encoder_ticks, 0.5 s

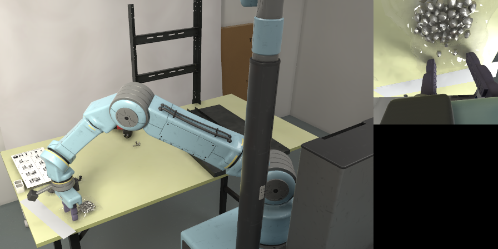R joints -53 58 -13 78 1 54 103, 490 441 765, 0 0 -100, -99 -15 0, 44. Torso joints 458. Base. Camera -531 645 1539, 76 -48 -44, -54 -84 0
1445,2704,1903,2937,2054,2658,3217,44,458,0,0,2048

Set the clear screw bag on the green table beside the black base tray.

1447,2706,1904,2939,2057,2652,3216,4,458,0,0,2048
